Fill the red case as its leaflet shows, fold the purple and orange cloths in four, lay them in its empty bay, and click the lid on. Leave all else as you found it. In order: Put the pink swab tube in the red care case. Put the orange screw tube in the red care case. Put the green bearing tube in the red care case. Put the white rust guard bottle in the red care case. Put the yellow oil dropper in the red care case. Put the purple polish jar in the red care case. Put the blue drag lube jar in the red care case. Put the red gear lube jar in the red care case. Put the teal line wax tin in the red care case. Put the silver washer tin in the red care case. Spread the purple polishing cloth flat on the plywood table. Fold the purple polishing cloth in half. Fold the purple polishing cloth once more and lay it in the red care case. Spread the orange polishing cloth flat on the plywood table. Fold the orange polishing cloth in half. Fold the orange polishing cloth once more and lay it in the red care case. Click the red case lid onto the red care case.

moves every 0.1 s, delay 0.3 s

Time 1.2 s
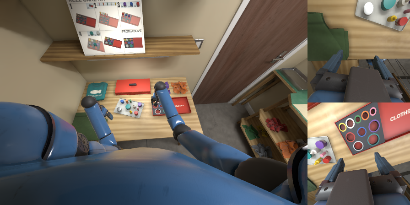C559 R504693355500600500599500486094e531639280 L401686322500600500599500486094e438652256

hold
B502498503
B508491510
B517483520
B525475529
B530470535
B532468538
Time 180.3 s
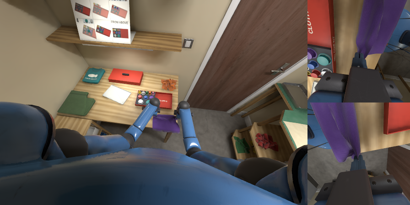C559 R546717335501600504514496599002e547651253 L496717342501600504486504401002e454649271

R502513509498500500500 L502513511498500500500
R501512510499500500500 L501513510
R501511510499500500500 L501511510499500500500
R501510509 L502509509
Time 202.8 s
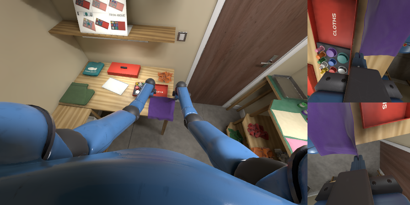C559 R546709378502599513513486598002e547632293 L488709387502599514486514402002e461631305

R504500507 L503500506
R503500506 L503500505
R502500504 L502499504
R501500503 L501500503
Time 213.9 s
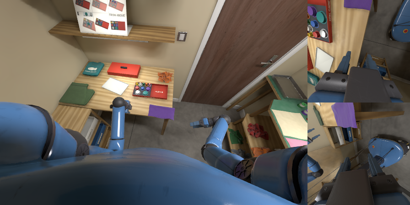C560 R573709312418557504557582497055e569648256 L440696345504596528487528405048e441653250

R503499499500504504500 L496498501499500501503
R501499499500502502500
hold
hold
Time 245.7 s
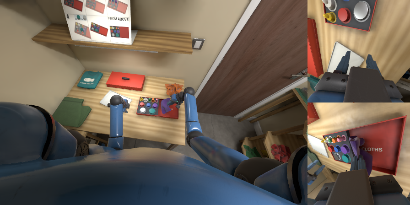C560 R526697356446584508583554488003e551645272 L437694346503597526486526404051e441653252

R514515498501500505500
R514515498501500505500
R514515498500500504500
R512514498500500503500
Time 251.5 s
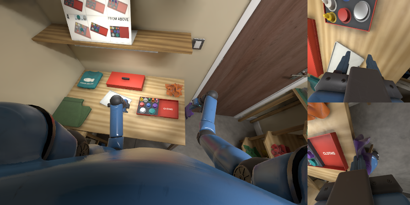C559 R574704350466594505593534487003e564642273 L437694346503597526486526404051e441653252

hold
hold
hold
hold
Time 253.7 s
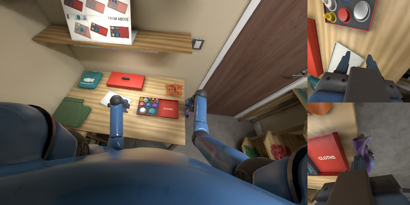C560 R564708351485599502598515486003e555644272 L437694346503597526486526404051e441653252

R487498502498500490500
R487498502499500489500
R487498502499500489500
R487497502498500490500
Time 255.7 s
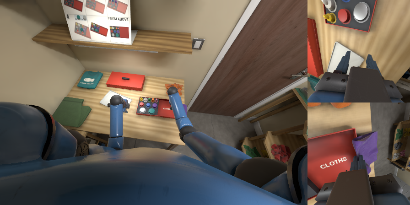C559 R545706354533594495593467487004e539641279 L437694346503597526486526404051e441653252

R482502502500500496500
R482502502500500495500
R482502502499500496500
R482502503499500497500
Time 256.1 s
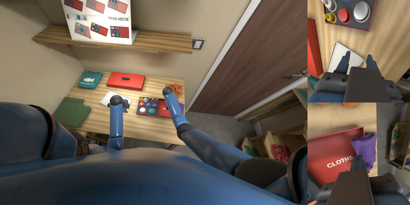C560 R538707355539592495591461487003e535638282 L437694346503597526486526404051e441653252

R481503502500500498500
R481503502500500498500
R482503502
R481503503500500499500
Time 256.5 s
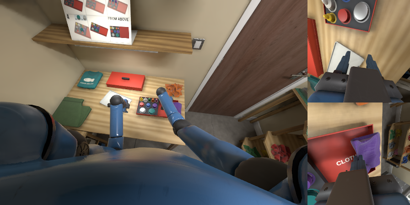C559 R531708356544590494589455488003e529633287 L437694346503597526486526404051e441653252

R481504503500500498500
R482503503
R484503502
R487502500500500500500
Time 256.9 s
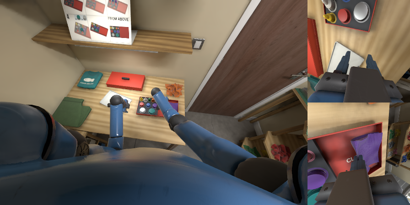C559 R522710357546588494588453488003e522626294 L437694346503597526486526404051e441653252

R493500499e489477517
Re495486511
hold
hold
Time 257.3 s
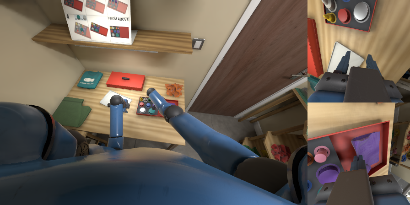C560 R516711357548588494587452488003e517616301 L437694346503597526486526404051e441653252

R500500500
hold
R500500500500500500517
hold
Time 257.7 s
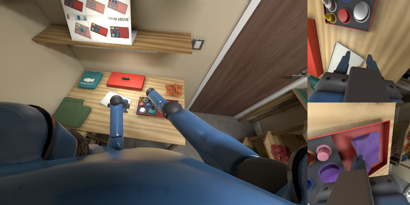C559 R516711358547588494587452488003e516615301 L437695346503597526486526404051e441653252

hold
hold
hold
hold
hold
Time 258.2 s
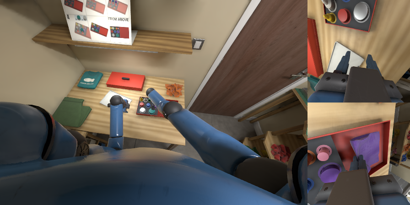C559 R516711358548588494587452488020e516615301 L437695346503597526486526404051e441653252

hold
Re500503499
R499497501500500501500e505516491
R498493500500500502500e510528481
R498488498500500504500
R498484498500500507500
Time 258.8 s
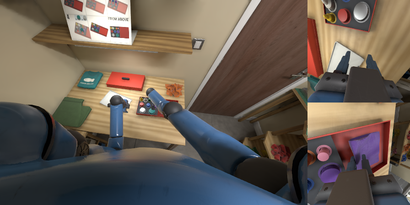C560 R516710358547588494587453488020e517617300 L437695346503597526486526404051e441653252

R499481498501500509500
R500479497502500510500
R501479496501500510500
R502480497501500510500
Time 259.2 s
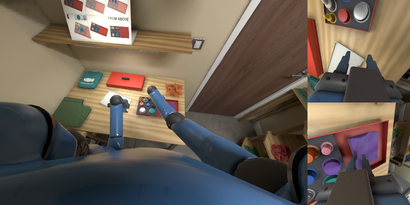C559 R515704357538592494591461487020e524630290 L437694346503597526486526404051e441653252

R502483497501500510500
R502486497501500508500
R501489498501500505500
R500493499500500504500
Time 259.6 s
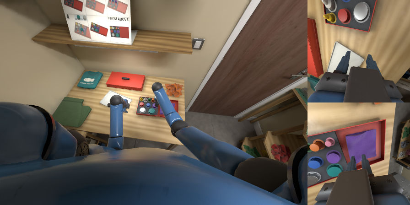C559 R515695356524597497596476487020e530637283 L437694346503597526486526404051e441653252

R500497499
hold
hold
R504497499501501502500 L505498502501500500500
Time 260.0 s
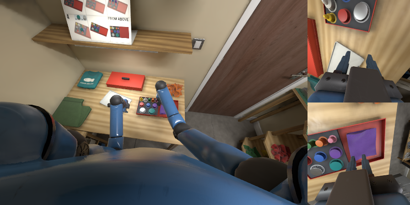C559 R516692355517598497598482487020e532638281 L437694346503597526486526404051e441653252

R510495498501502505503 L511495504502500500497
R516493496501503507500 L518491506504500499500
R520490495502503510504 L524489508505500499500
R525488494502504512500 L529487511506500499500
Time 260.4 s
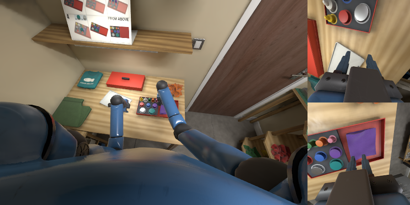C560 R518691354514599498598486485020e534639280 L439693346503596527486527405051e441653252

R529486494502505514500 L533485513507500499495
R530485494503505515500 L534485513508500499500
R530485493503505515505 L534485514508500498500
R529486494504506514500 L535486514507500498500
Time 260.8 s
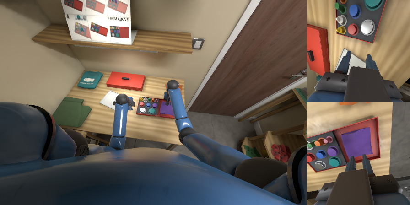C559 R528686352496600501598504479024e542643275 L451688351505593536487536408043e441653253

R527487495504507514500 L535488513507500499497
R525489496504507513500 L534490514507500499500
R523490498504508513505 L533492514506500499500
R521492499504509512500 L532494514506500499500
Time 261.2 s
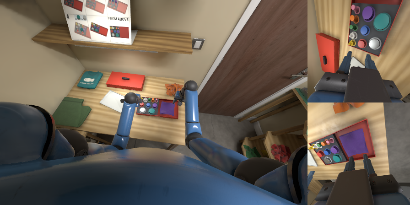C559 R541679350474596508592527471029e550646269 L467682357506589546488546412040e443652256

R520494500505509512500 L532496514506500499497
R518495501506510511500 L531497514505500499500
R517496502506511511505 L531499514505500499500
R516496502506511511500 L531500514505501499500
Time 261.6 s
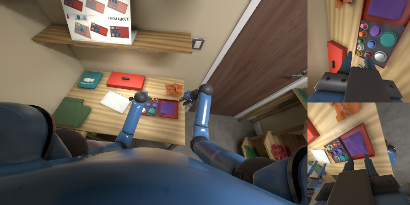C560 R550676349458589519581546463034e556647264 L481679363507584554488554417037e446652261

R516497502506510510503 L530500514505501499497
R517496503507510509500 L530499514505500499500
R517496502507511510500 L531499514505500499500
R517496502507511510500 L531499514505500499500
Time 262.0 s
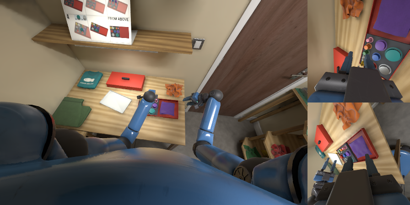C559 R558674350449579534565562456042e558649259 L495679369508580560489560421034e451651267

R518496503508511509505 L531499514505500499500
R518496502509510508500 L530500514505500499500
R517496502509510508500 L529500513505500499496
R515496502507509507500 L525499512504500499500
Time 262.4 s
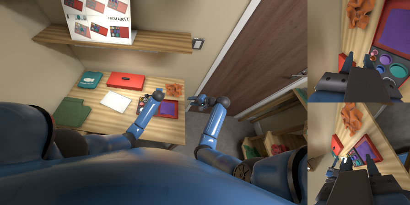C559 R565672351445566551548575454047e559650253 L509679376509575566490566426034e458648273

R513497502506508505500 L521499510503500499500
R509498501505506504500 L516499507
R505498500503503503503 L510499504502500500500
R503499500502502501500 L504500502
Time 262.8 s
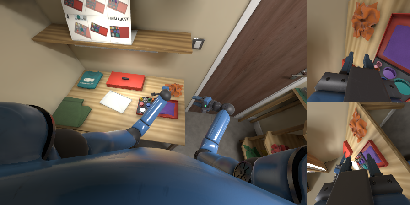C559 R572671352447554566534584458047e558651249 L520679381510571570491571430030e464645278

R501499500 L501500500
L500499500
hold
hold
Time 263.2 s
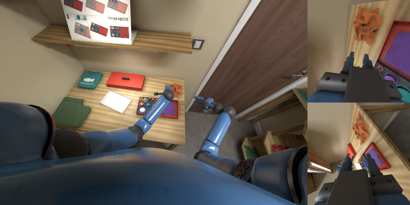C559 R574670352448550569530587460047e557651247 L523679382510569571491572431030e466644279

hold
R500502500 L500502500
R500508500e501508501 L500508500e499509500
R500517500e501517501 L500516500e499518500
R500523500e500522500 L500523500e499522500
R500525500e500521500 L500526500e499522499
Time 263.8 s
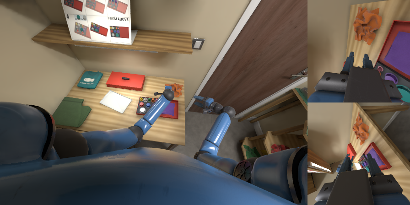C559 R574671352448550569530586460050e557652247 L523680382510569571491572431030e466645279

R500524500e500521500 L500524500e499521499
R500521500e500520501 L500521500e500521500
R500517499e501520501 L500517500e500520500
R500511499e501518501 L500511499e500518500
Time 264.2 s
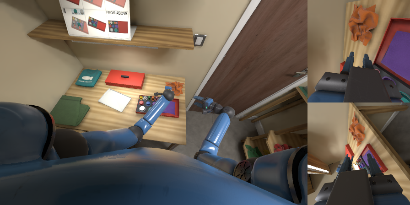C560 R574672352448550569530586460050e557652247 L523681382510569571491572431030e466645279

hold
hold
hold
L499500500
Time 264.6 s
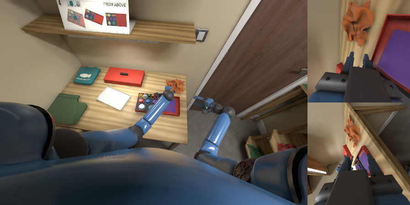C560 R574670352448550569530586460050e557651247 L523679382510569571491572431030e466644279

hold
L500501501
L501505502
L501508505501501500500
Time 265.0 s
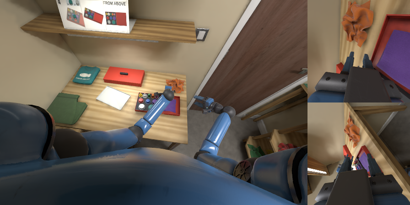C559 R574670352448550569530586460050e557651247 L523679382510569571491572431030e466644279

L502512508502501500500
L503516510503500500500
L503520512503500499500
L504520514503500499500
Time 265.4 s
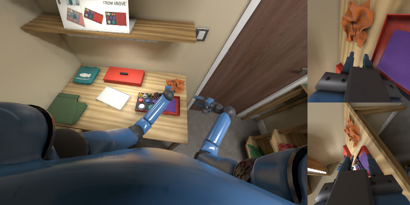C559 R574670352448550569530586460050e557651247 L523682384510569572490573432030e466644280

L504518516
L504515516502500500500
L503509517
L502503515
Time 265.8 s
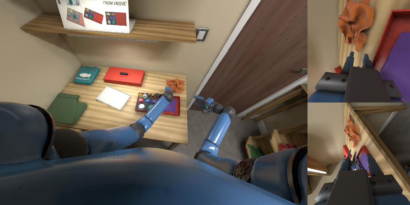C559 R574670352448550569530586460050e557651247 L525690390511566575491576435030e469641285

L501500511
L501501506
hold
hold
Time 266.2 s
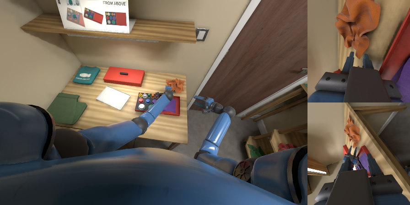C560 R574670352448550569530586460050e557651247 L526694397511564576491577436030e473636291

L500499500
hold
L500499500500500500470
hold
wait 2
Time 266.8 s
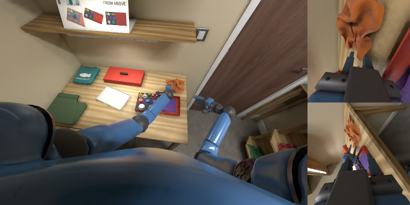C559 R574670352448550569530586460050e557651247 L526694398511564576491576436030e473636292

hold
hold
hold
hold
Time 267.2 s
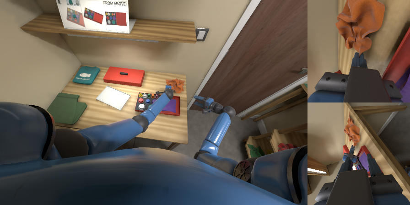C559 R574670352448550569530586460050e557651247 L526694398511565576491576436002e473636292

L500496500
L501491500
L502485501499500500500
L502480501
L503474501499500500500
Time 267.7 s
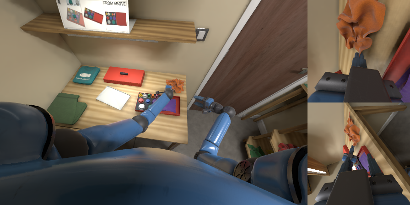C560 R574670352448550569530586460050e557651247 L527692398511564576491576436002e473636291

L503471500498500500500
L504469499498500500500
L504469499498500500500
L505469498
